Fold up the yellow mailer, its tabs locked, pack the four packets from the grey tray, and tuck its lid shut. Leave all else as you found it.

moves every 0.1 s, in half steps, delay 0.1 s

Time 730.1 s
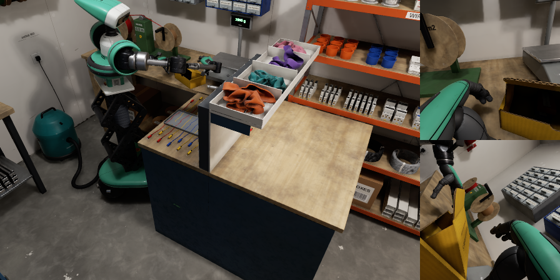C539 R487742761484574565446439557096t515488623i521606624m504607625r487607621l473603603e452692667 L423756788558581506479522405075t515502624i521415625m504410625r485375614l468387596e311754775

L484498520
hold
L498500504
R500500500
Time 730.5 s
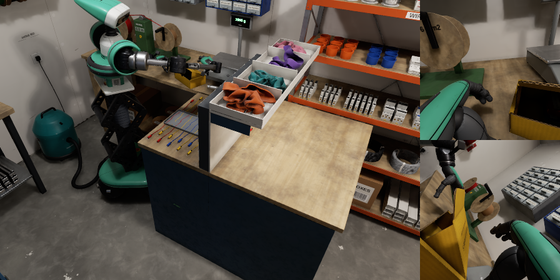C539 R487743761484574565446439557096t515488623i521606624m504607625r487607621l473603603e452692667 L420755792558581506479522405075t515502624i521415625m504410625r485375614l468387596e307752778

hold
B499500500
B490500500
B476500500
B463500500
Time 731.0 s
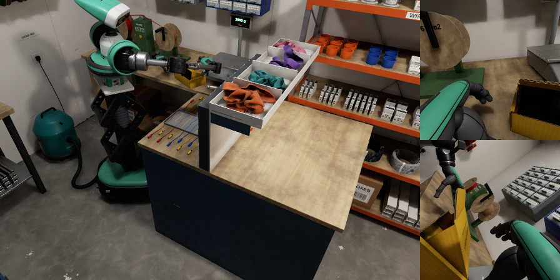C539 R484744760484575565446438557096t515488623i521606624m504607625r487607621l473603603e448693665 L418756790558582506479522405075t515502624i521415625m504410625r485375614l468387596e303752776

B459500500
B466500500
B482500500
hold
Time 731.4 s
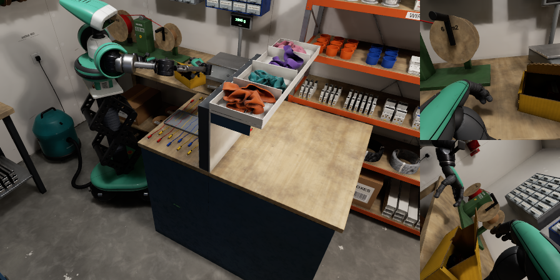C539 R469741750485574566445439557096t515488623i521606624m504607625r487607621l473603603e436692658 L402754781559580506479523405075t515502624i521415625m504410625r485375614l468387596e291752769

hold
hold
hold
hold
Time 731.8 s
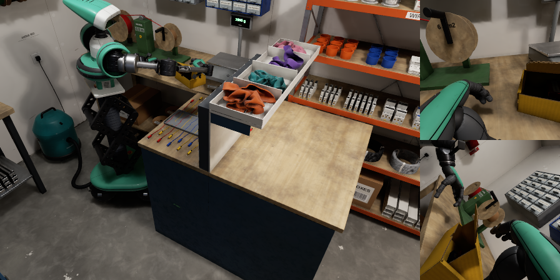C539 R472743753484574565446439557096t515488623i521606624m504607625r487607621l473603603e437693658 L406756783558581506479522405075t515502624i521415625m504410625r485375614l468387596e292752769

hold
hold
hold
hold
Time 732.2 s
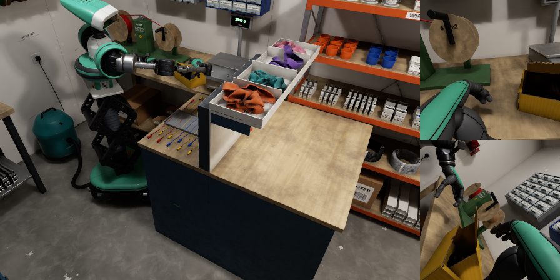C539 R471742752484574565445439557096t515488623i521606624m504607625r487607621l473603603e437692658 L404755782558581506479522405075t515502624i521415625m504410625r485375614l468387596e291752769

R490490495496510504500t500502500i500495501m500498500r500498500l500498501 L505490507501506510500t500497500i500492500m500497500r501514506l502506505
R479476490489522507500t500507501i500490501m500492500r500492500l500494503 L513480513502514520500t500503500i500486500m500491500r502522508l504514509
R467462484483534512500t500512501i500486500m500487500r500488500l500490505 L526468523501522532500t500509499i500486500m500487500r502516506l504509506
R460456482480544516500t500515501i500488500m500487500r500488500l500489504 L535462530501528542500t500511499i500491500m500488500r501505502l502502501
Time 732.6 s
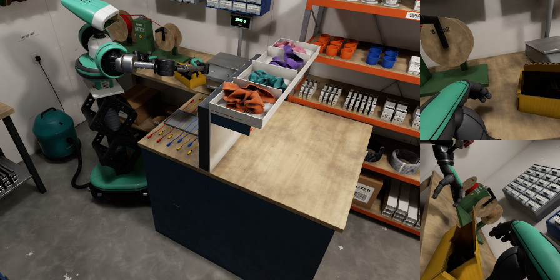C539 R468739751490579561458441569086t515495624i521594625m504598625r487599622l473595607e437686646 L407752785547588502467519407090t515506624i521401626m504401626r487394621l471398603e300752774

R452452481480552518500t500514500i500488500m500487500r500488500l500489502 L541454535503532549500i500493499
R447450484480554518500t500513500i500487500m500488500r500488500l500493501 L544454537503536551500
R440458494491556513500t500506500i500495500m500488500r500488500l499496500 L546458535501542542500
R435470505505558507500t500505500i500496500m500495500r500495500l500496500 L549468531501550530500
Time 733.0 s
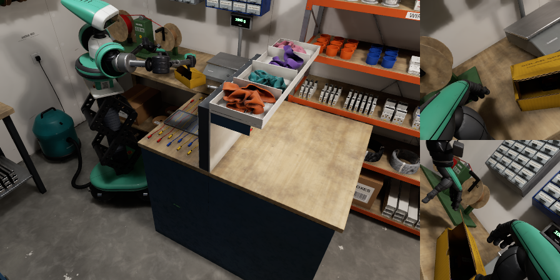C539 R458729747502586552496448586055t515511624i521580625m504582625r487583622l473584609e432672628 L415744792513599495439504421096t515512623i521395624m504394626r487394622l472398604e324745785

R428482514518558500500t500504500i500498500m500496500r500496500 L553482528500558514500
R427488520525558495500l500498500 L558490526498562502500
R429492523527560491500t500505500i500497500e512566517 L560496525494564497500
R433490527529560491500t499500500i500499500r500499500 L562498525494564495500
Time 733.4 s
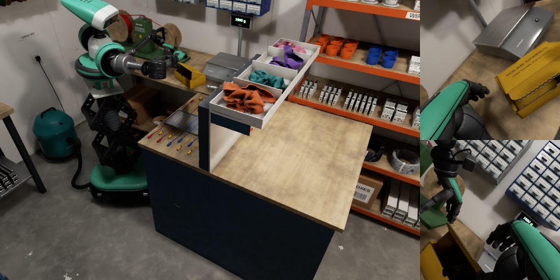C539 R446727750524579557526438574049t515515624i521578625m504578625r487579622l473581609e430678623 L425741797503600491414498450096t515512623i521394624m504394626r487394622l472398604e330739790

R438494538527554489500t500505500i500497500m500498500 L561500527494560495500
R447506547521546490500t500499500i500501500m500499500 L559506527494556495500
R458516556517540490500t500499500e519556645 L558514524496544496500
R467524561513536489500t500498500m500501500e503554643 L556524522496530496500
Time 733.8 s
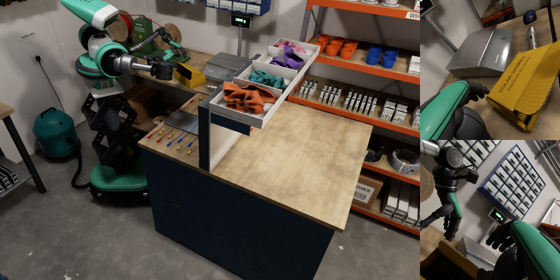C539 R434727760554565554546424546046t515516624i521577625m504577625r487579622l472580609e437692649 L440742802500599486400499495096t515512623i521394624m504394626r487394622l472398604e341729795

R474522552509526491500e490546614 L554532522496520498500
R482514536507518495500e486532577 L552534522498516498500
R490508517502510496500 L548538519498512498500
R497502506500504498500 L546540517498510498500
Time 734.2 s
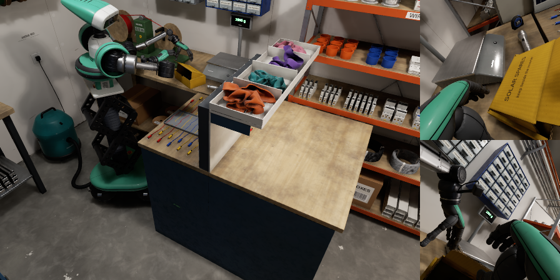C539 R431730767564560548548420536047t515516624i521578625m504578625r487579622l472580609e435699665 L449747806498599483400499508096t515512623i521394624m504394626r487394622l472398604e349723794

L535540510498508500500
L520540504496504500500
L510540501496500500500
L504538500496500500500
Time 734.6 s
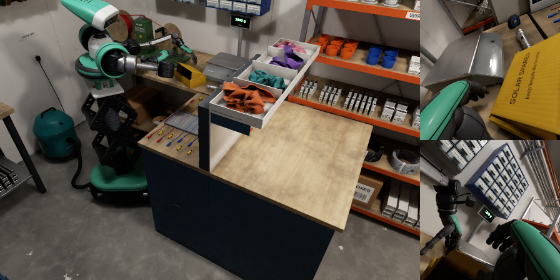C539 R431730768564560548548420536047t515516624i521578625m504578625r487579622l472580609e434700667 L456756808497598480401500513096t515512623i521394624m504394626r487394622l472398604e357716791

L502530498496500500500
L502522498
L500512498
hold
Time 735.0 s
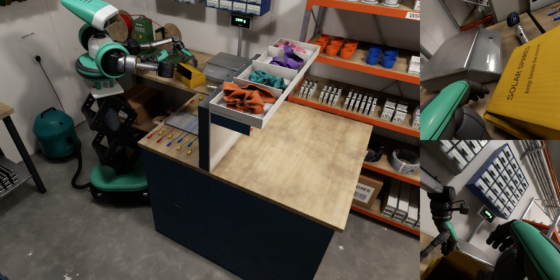C539 R431730768564560548548420536047t515516624i521578625m504578625r487579622l472580609e434700667 L457761807497597478401500513096t515512623i521394624m504394626r487394622l472398604e358716790

hold
hold
L500500500
hold
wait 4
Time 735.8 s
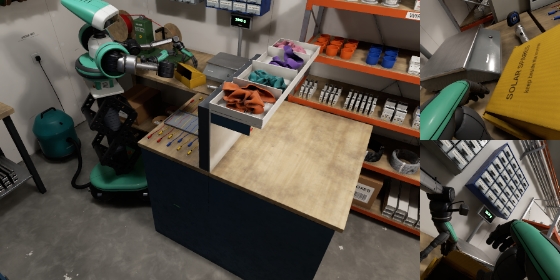C539 R431730768564560548548420536047t515516624i521578625m504578625r487579622l472580609e435700667 L457761807497598478401500513096t515512623i521394624m504394626r487394622l472398604e358716790

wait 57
R504504502t500503500i500497500m500498500r500497500l500498500 L498500498
R509510507t500505500i500495500m500495500r500495500l500496500 L496502498498500500500
R517520512t500505500i500495500r500495500l500496500 L494504495496498502500
R525526515502498498500t500504500i500495500m500495500r500495500l500496500 L493506493
R526528517t500504500i500495500m500496500r500495500l500496500 L493506491498498500500
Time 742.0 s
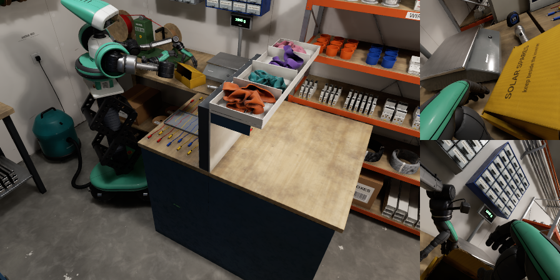C539 R433733770564560548548420536038t515520624i521573625m504573625r488573622l472576609e434701667 L456762806497597476401500512096t515512623i521394624m504394626r487394622l472398604e357718790

R527528515t500504500i500495500m500495500r500495500l500495500 L493506491496500500500
R519522512t500504500i500495500m500496500r500495500l500495500 L495506491
R513514509500498498500t500504500i500495500m500496500r500495500l500495500e499498506 L497502494
R506506505t500504500i500495500m500495500r500495500l500495500
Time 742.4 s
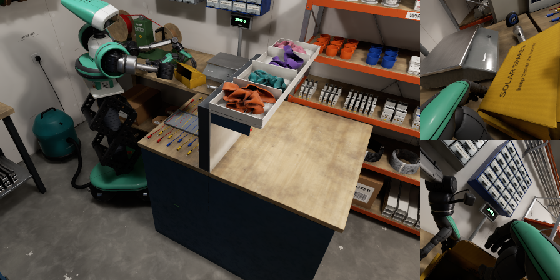C539 R438738772565559549547419535028t515524624i521567625m504568625r488568622l472571609e433703668 L455763805497597475401500512096t515512623i521394624m504394626r487394622l472398604e356720790

Rt500505500i500495500r500495500l500495500 L498500500
Rt500505500i500495500m500495500r500495500l500495500
Rt500505500i500495500m500495500r500495500l500494500
Rt500505500i500495500m500495500r500495500l500494500 Li501501500
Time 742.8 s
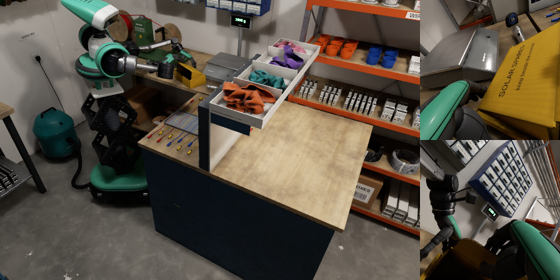C539 R439739773565558549546419536017t515530625i521561625m504563625r488561622l472564609e434702668 L454763805497597474401500512096t515512623i521394624m504394626r487394622l472398604e355720790

Rt500505500i500495500m500495500r500495500l500494500
Rt500505500i500495500m500495500r500495500l500494500 L500500498500498500500
Rt500505500i500494500m500495500r500495500l501494500
Rt500505500m500495500r500496500 L498500500500500500500
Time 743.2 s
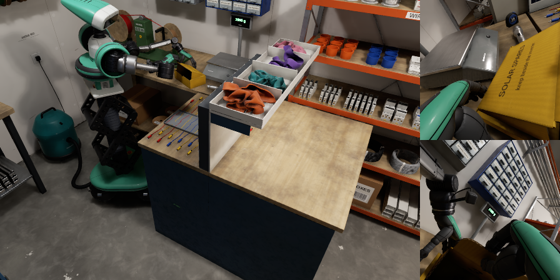C539 R439739773565558549546419536003t515537625i521554626m504555625r487554622l472556610e434702668 L454763804497597474401500511096t515512623i521395624m504394626r487394622l472398604e355721790

Rt500502499i500498499m499500500r500496500l500496500
Rt500509497i500495498m500500499r500498499l500496500
Rt501517493i499492496m500498498r501497499
Rt502523491i499492496m501496498r501497499l501498499
